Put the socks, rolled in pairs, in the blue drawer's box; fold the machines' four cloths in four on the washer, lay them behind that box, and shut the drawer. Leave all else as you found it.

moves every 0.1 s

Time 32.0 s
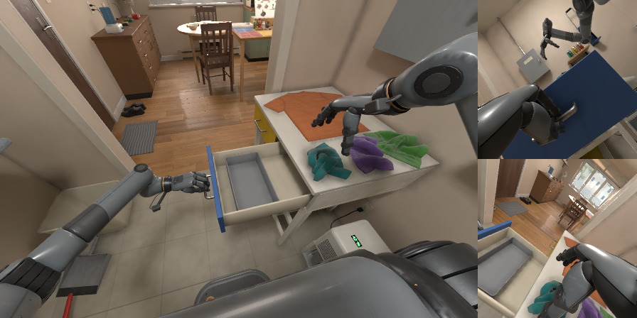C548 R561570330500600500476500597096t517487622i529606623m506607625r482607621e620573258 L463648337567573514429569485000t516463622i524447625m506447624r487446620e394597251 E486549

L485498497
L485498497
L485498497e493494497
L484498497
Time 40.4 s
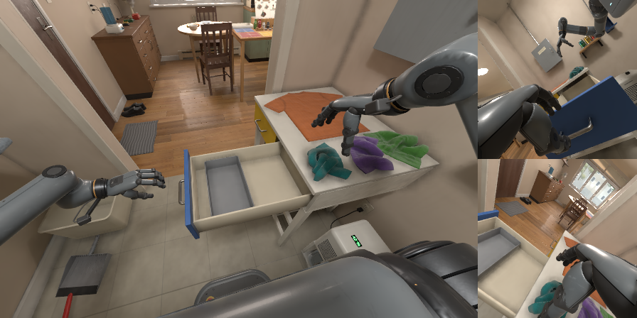C548 R562570330500600500476500597096t517487622i529606623m506607625r482607621e620573258 L423626323553582523428558462051t517487623i527419625m506419625r484419621e374573224 E486549

L493481488496487506500
L493480488496488507500
L493481488496488507500
L493481489496487506500
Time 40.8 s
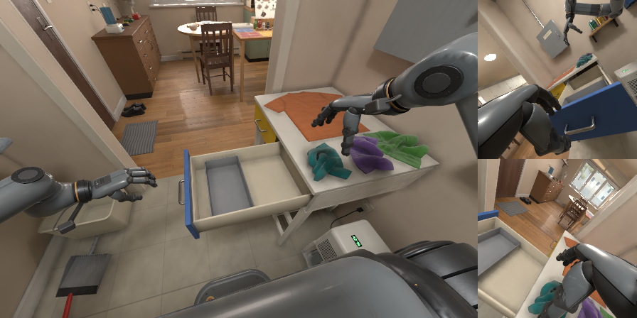C548 R562570330500600500476500597096t517487622i529606623m506607625r482607621e620573259 L419618317539588527431548445052t517487623i527419625m506419625r484419621e371555215 E486549

L493481489496487506500
L493481489496488506500
L497486492496491505500e509454499
L498490495497493504500e509466502
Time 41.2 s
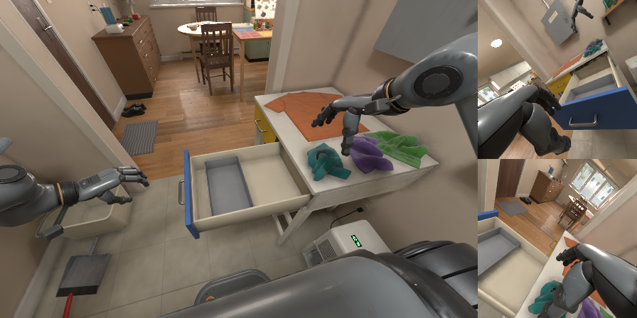C548 R562570330500600500476500597096t517487622i529606623m506607625r482607621e620573259 L417611313527592527438538432052t517487623i527419625m506419625r484419621e374533211 E486549

L495490496498494503500
L494491495498494502500
L495490493497493502500
L496485492496491502500
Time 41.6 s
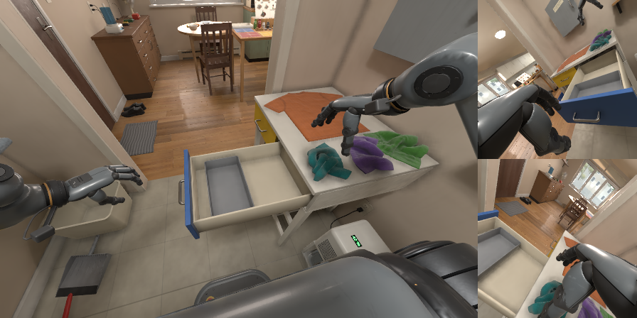C548 R562570330500600500476500597096t517487622i529606623m506607625r482607621e621573259 L414606311521594526445534424052t517487623i527419625m506419625r484419621e378523209 E486549

L496482492496489502500e516474487
L495481492495487502500
L494480492495487501500
L495481491495487501500
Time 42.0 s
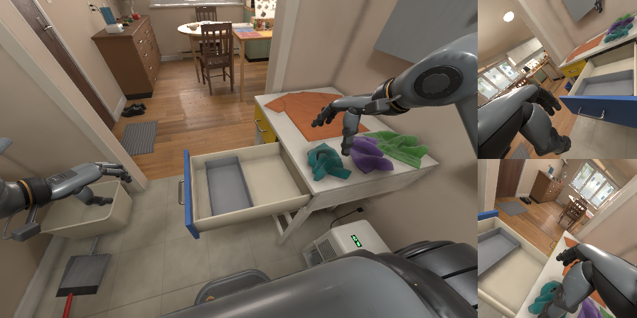C548 R562570330500600500476500597096t517487622i529606623m506607625r482607621e620573259 L412598307514596523460527412052t517487623i527419625m506419625r484419621e386510204 E486549

L495481491495487501500
L495481492494488501500
L496484494495490501500
L498492497
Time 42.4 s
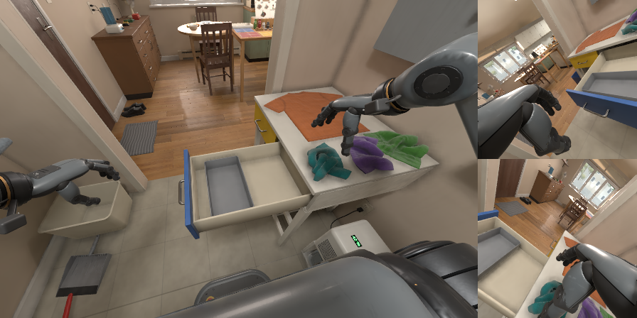C548 R562570330500600500476500597096t517487622i529606623m506607625r482607621e620573259 L409591304509598518475519405052t517487623i527419625m506419625r484419621e400497202 E486549

L498498500500498500500
hold
hold
hold
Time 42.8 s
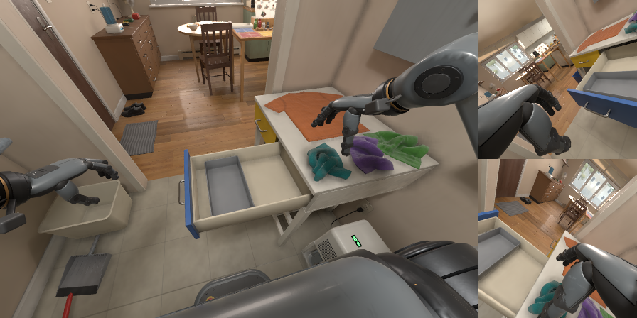C548 R562570330500600500476500597096t517487622i529606623m506607625r482607621e620573259 L409591304509598518476520405052t517487623i527419625m506419625r484419621e401496202 E486549

hold
R500498500 L500497500
R500493500e500492500 L500493500e500493500
R500486500e500486499 L500487500e499486501
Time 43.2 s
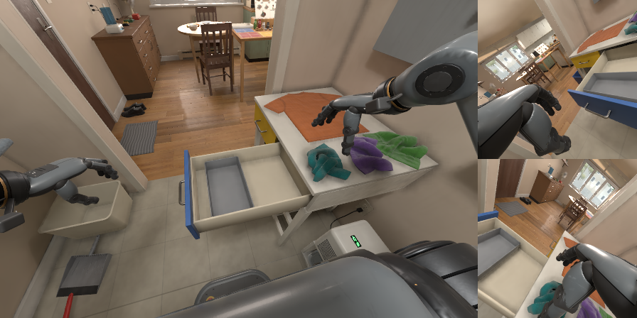C548 R562569330500600500476500597096t517487622i529606623m506607625r482607621e620574259 L409590304509598518476520405052t517487623i527419625m506419625r484419621e401497201 E486549

R500481500e500481500 L500482500e499481501
R500478499e500478501 L500477499e501479499
R500473500e501475503 L500473500e503478497
R500475500e500477503 L500475500e502479498
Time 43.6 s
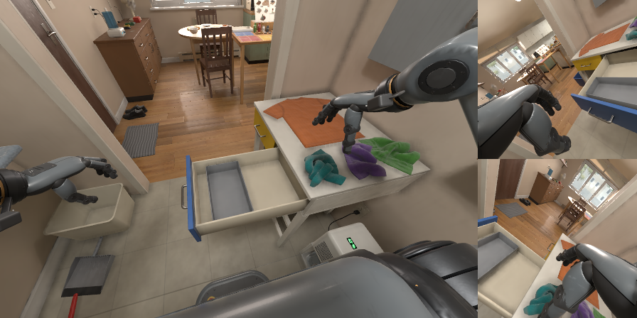C548 R562568331500600500476500597096t517487622i529606623m506607625r482607621e621573259 L409589304509598518476520405052t517487623i527419625m506419625r484419621e402497201 E486549

R500479500e500479501 L500479500e500480500
R499480500e500480500 L500481500e499480500
R499480500e500479500 L500480500e499480500
R500481500e500480499 L500481499e499480501
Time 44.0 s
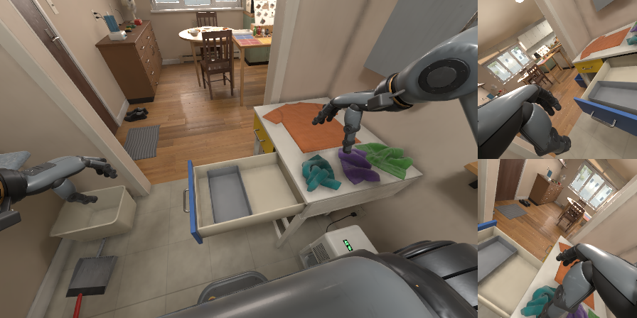C548 R561568331500600500476500597096t517487622i529606623m506607625r482607621e621573260 L409589304509598518476520405052t517487623i527419625m506419625r484419621e402497201 E486549

R500481499e500480499 L500481499e499479501
R500478499e500479500 L500478500e500479500
R500478500e500479501 L500478500e500479500
R500480500e500479500 L500480500e500479501
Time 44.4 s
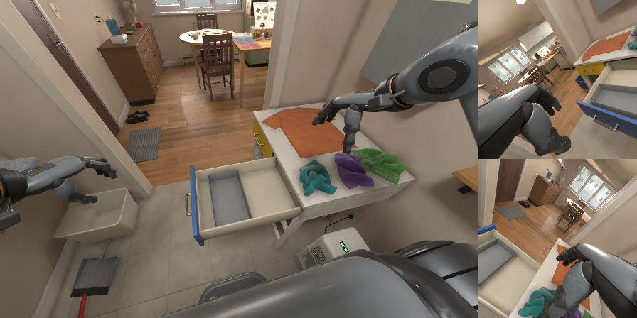C548 R561568330500600500476500597096t517487622i529606623m506607625r482607621e621573260 L409589304509598518476520405052t517487623i527419625m506419625r484419621e402497201 E486549

R500480500e500480500 L500480500e500480501
R500480500e500480500 L500479500e500480500
R500480500e500480500 L500480500e499480500
R500480500e500479500 L500480500e499480501
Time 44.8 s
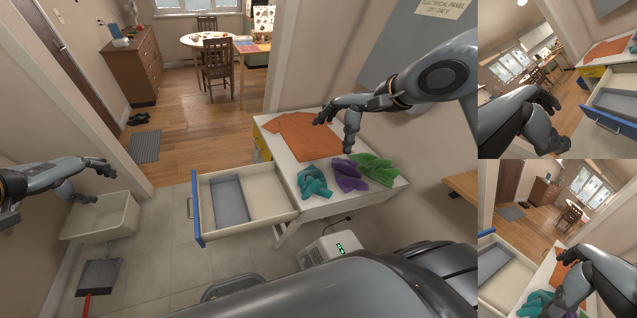C548 R561568330500600500476500597096t517487622i529606623m506607625r482607621e620573259 L409589304509598518476520405052t517487623i527419625m506419625r484419621e402497201 E486549

R500481500e500481499 L500482500e499480502
R500486500e499484497 L500487500e497481504
R500493500e499491497 L500493500e497488503
L500497500e499496501
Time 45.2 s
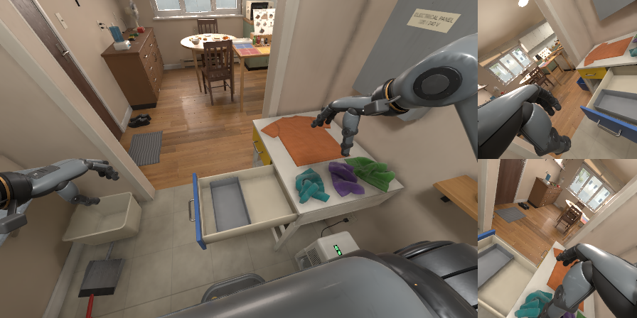C548 R561570330500600500476500597096t517487622i529606623m506607625r482607621e620574259 L409591304509598518476520405052t517487623i527419625m506419625r484419621e401497202 E486549

hold
hold
hold
hold
L501500500499501500500
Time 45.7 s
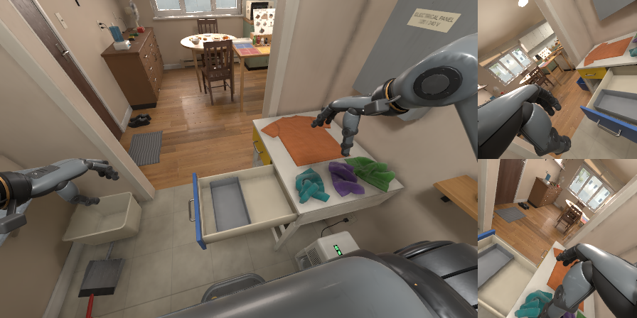C548 R562570330500600500476500597096t517487622i529606623m506607625r482607621e620574258 L409591304509598518476519405052t517487623i527419625m506419625r484419621e401497202 E486549

L504502500499503499500
L507504500498504499500
L511506501497506498500
L515509501496509497500e483514505
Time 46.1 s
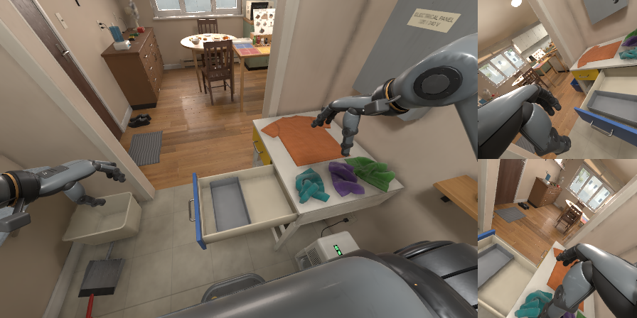C548 R562570330500600500476500597096t517487622i529606623m506607625r482607621e620573259 L413593304512598513468517407052t517487623i527419625m506419625r484419621e398498204 E486549

L518510500496511497500e478519504
L520511500496512497500e477522506
L521512500496513497500e475525508
L521512500496514498500e474530509
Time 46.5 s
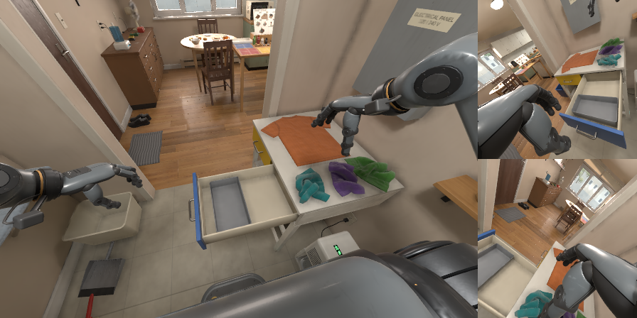C548 R562570330500600500476500597096t517487622i529606623m506607625r482607621e620574259 L423598303518598504452512413052t517487623i527419625m506419625r484419621e388508206 E486549

L520512501496514499500e474535509
L518511503497512500500e475540509
L515510505498510501500
L511508508499509502500
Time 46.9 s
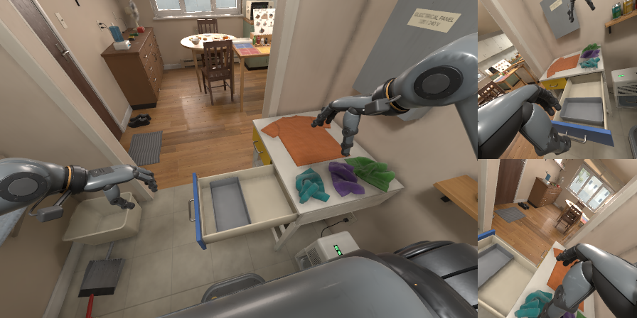C548 R562570330500600500476500597096t517487622i529606623m506607625r482607621e620573259 L430603305517598496437508423052t517487623i527419625m506419625r484419621e377525210 E486549

L507507511501506503500e483552506
L503506514502502505500e488553506
L498504516503498505500e493554505
Re500500500 L494502518504495505500e497556502
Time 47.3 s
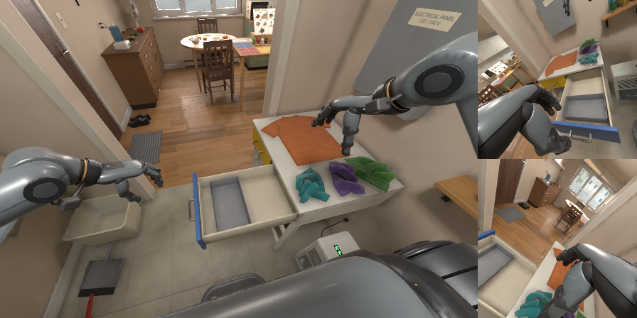C548 R562570330500600500476500597096t517487622i529606623m506607625r482607621e620573259 L430605311511599499436506424052t517487623i527419625m506419625r484419621e371548213 E486549

L488502518505491505500e503556501
L483501518505487505500e507554499
L479500516505484504500e512552499
L476500514504482503500e515549497
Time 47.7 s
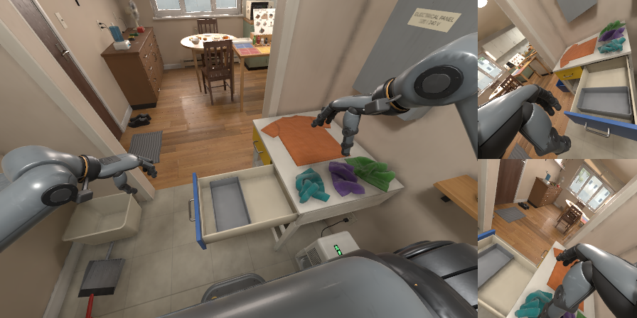C548 R562570330500600500476500597096t517487622i529606623m506607625r482607621e620574259 L422605319505600507453508412052t517487623i527419625m506419625r484419621e374572213 E486549

L474501511503480502500e517543497
L472502507502479502500e519540496
L472503503502479501500e520536496
L473504500501480501500e520531496
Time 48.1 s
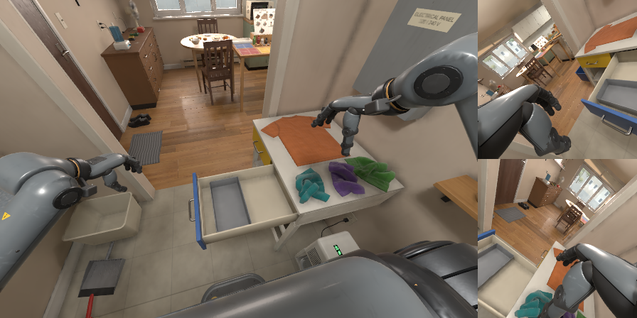C548 R562570330500600500476500597096t517487622i529606623m506607625r482607621e620573259 L411606322501599510479510403052t517487623i527419625m506419625r484419621e382590211 E486549

L476504498500482500500e519526497
L479504496500485500500e517521498
L483504496500487500500e513516498
L488504496499490500500e510511499
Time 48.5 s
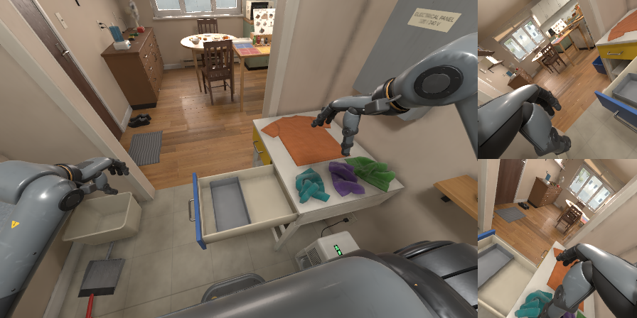C548 R562570330500600500476500597096t517487622i529606623m506607625r482607621e620573259 L401608320500599510505510401052t517487623i527419625m506419625r484419621e390600210 E486549

L492502497499494500500e507507499
L496501498500497500500
L499500500
hold
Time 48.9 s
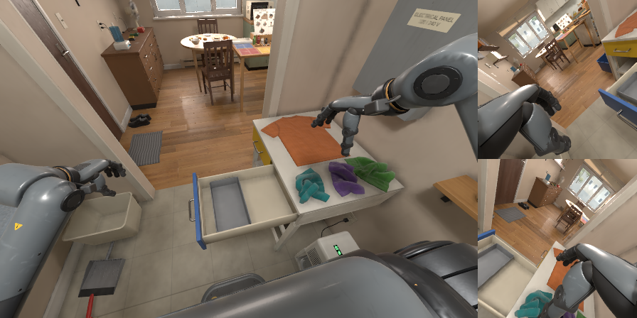C548 R562570330500600500476500597096t517487622i529606623m506607625r482607621e620574259 L399609320499599510510510401052t517487623i527419625m506419625r484419621e392602210 E486549

hold
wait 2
R498500500500500502500
R495501501500501505500
R491502503499503508500e500502499
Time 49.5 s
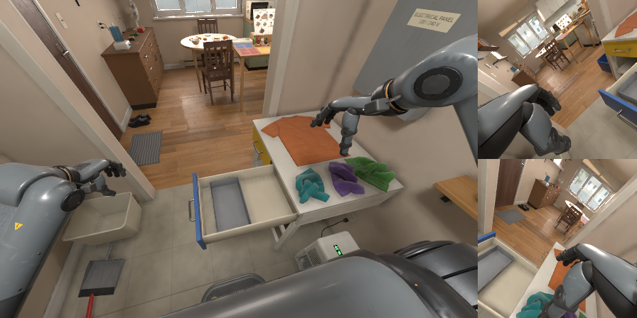C548 R560570331496600500477499597096t517487622i529606623m506607625r482607621e620575259 L399609320499599510509510401052t517487623i527419625m506419625r484419621e392602210 E486549

R486502504499505512500e500502498
R482502505499506516500e498506497
R479502505498507520500e497510496
R476500505497508523500e497511496
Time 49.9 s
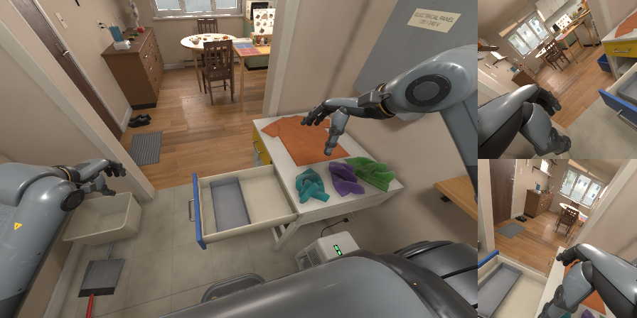C548 R552571333473596499486497599096t517487622i529606623m506607625r482607621e620577257 L399609320499599510509510401052t517487623i527419625m506419625r484419621e392602210 E486549

R473498506495510527500e496513496
R472496507493511531500e495514494
R471492507491512535500e494516493
R471488506489513538500e494517492
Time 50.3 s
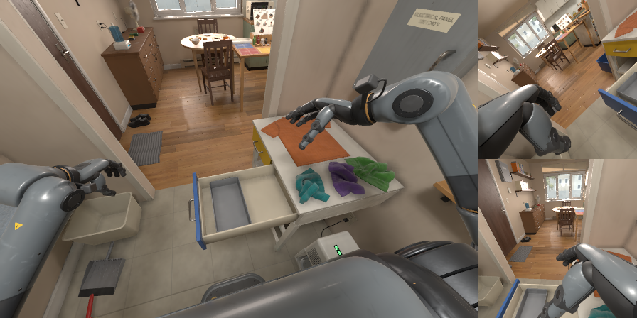C548 R538569336433574499503504600096t517487622i529606623m506607625r482607621e617582255 L399609320499600510509510401052t517487623i527419625m506419625r484419621e392602210 E486549

R473484506485513541500e493517493
R476480506482513545500e492517492
R480477507478512548500e491517491
R485474507474510551500e490517492
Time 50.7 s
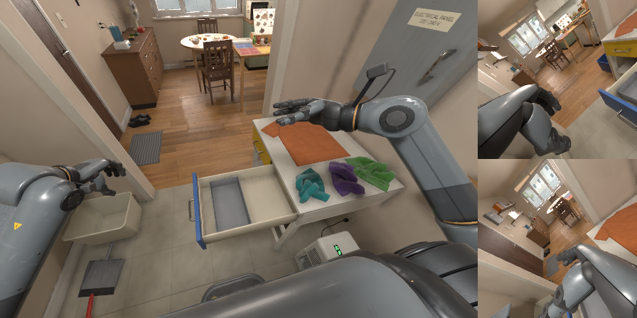C548 R526558339401517503509536593096t517487622i529606623m506607625r482607621e614589252 L399609320499599510509510401052t517487623i527419625m506419625r484419621e392602210 E486549

R491472507470509553500e490516492
R497472508466506555500e491515493
R502474510462503557500e491513494
R508479513458500559500e491512495
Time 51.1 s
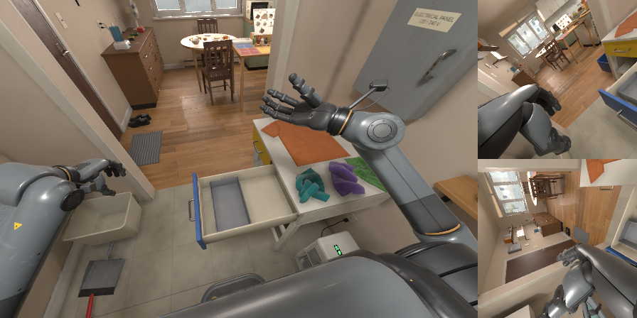C548 R525543343421444524470570565096t517487622i529606623m506607625r482607621e610595250 L399609320499599510509510401052t517487623i527419625m506419625r484419621e392602210 E486549

R513486516454496561500e492511496
R516496520451494563500e493509498
R517508525448493563500e494508501
R517520528448493561500
